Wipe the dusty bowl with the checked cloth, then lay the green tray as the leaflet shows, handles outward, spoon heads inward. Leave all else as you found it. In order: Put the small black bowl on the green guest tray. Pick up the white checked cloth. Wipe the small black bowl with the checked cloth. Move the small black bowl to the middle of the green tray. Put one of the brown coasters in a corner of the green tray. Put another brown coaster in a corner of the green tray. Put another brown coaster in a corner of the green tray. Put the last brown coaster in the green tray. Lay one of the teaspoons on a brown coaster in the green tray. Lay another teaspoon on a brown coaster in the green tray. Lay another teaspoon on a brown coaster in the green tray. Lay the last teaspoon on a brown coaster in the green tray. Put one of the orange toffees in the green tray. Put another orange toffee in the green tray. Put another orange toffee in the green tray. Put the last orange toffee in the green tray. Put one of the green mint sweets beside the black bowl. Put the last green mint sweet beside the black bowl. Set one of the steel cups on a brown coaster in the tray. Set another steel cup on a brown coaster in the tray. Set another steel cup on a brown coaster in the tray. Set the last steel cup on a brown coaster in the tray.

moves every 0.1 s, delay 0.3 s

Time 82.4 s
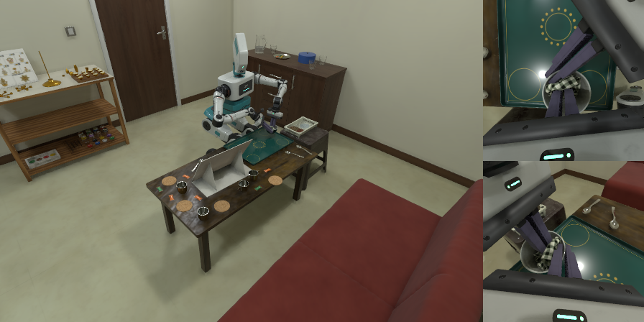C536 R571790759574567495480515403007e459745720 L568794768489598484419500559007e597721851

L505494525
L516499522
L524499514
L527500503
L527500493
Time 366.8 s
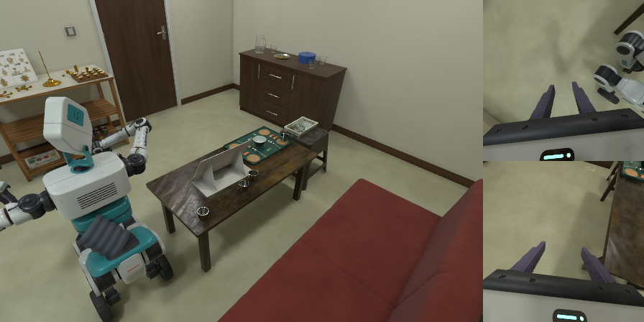C536 R313780628534577554585500447092e359705614 L213756500501597526600500495045e218718409

B454500500
R500501500 B461500500
B468500499
B476500499
B485500500
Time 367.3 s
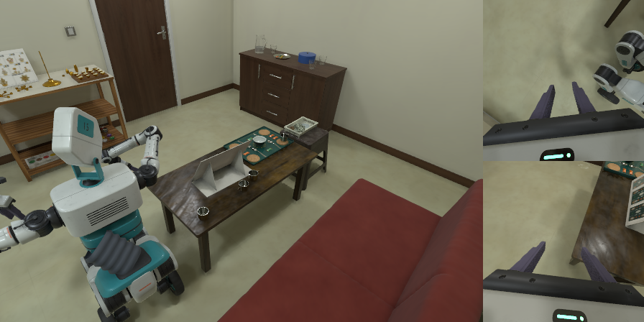C536 R333780606534577554585500447092e378705594 L232756478501597526600500495045e237718389

B494500500
hold
hold
hold
hold
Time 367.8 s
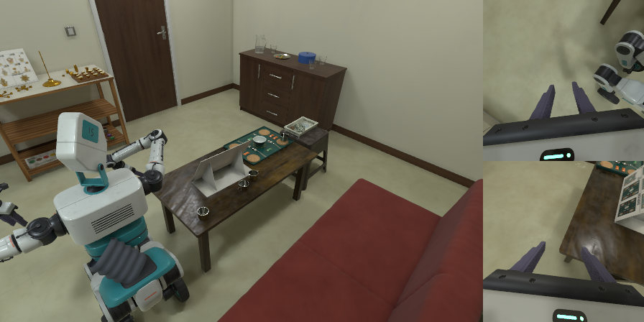C536 R339780600534577554585500447092e383705588 L238756471501597526600500494045e242718384

R510505526
R520509552
R525512560e537507503
R526511559e532506501
R528510559e530504499
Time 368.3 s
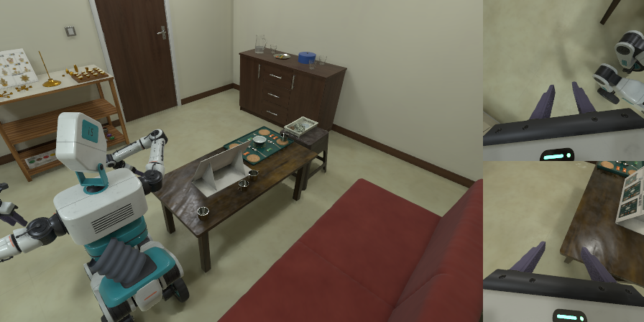C536 R342782607535577554584500446092e390707589 L238756471502597526600500494045e241718384

R531510557e528505498
R533504553e528505497
R537497547e528504496
R540484536e534501493
R543471524e539497489
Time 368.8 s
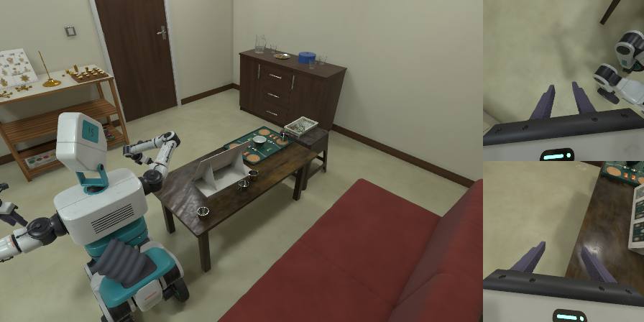C536 R358787639535577554584499446092e405710588 L238756471502597526600500494045e241719384

R545461514e543496485
R547458506e544501482
R548457500e544505479
R549459497
R550459494
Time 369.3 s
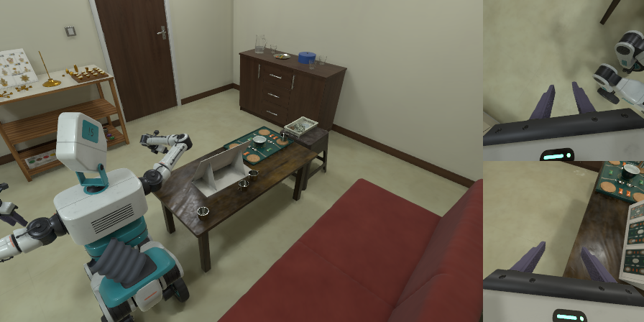C536 R382773653534577554585500447092e427710581 L238756472502597526600500494045e242718384

R551461492500500499500
R553465490
R555469488
R558473487
R559477487e515529480
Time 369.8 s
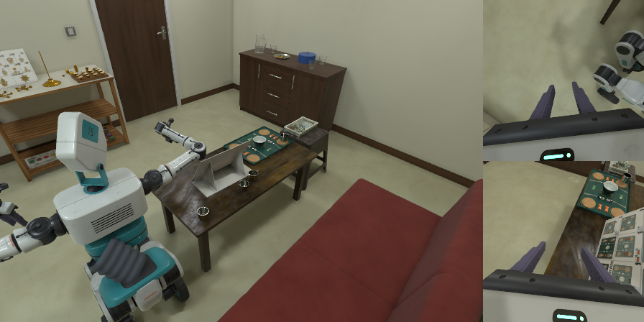C536 R409751649533577555585500448092e447719568 L238756471502597526600500494045e242718384

R560480486
R560480485
R561480484
R561480483
R560481481
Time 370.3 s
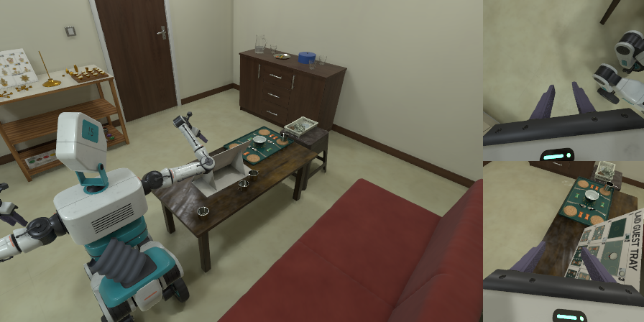C536 R441738641533577555585501448092e455734556 L238756471502597526600500494045e242718384

R560480480
R560480479
R559480478
R558480477
R557480475
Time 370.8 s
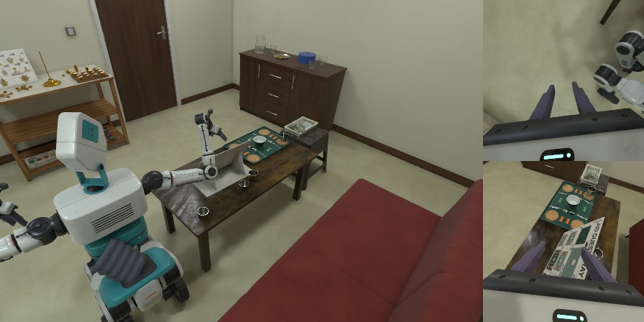C536 R474727630533577555585501448092e458737551 L238756471502597526600500494045e242718384

R556480474
R555484475
R548497482e499488505
R540512490e500499500
R529531500
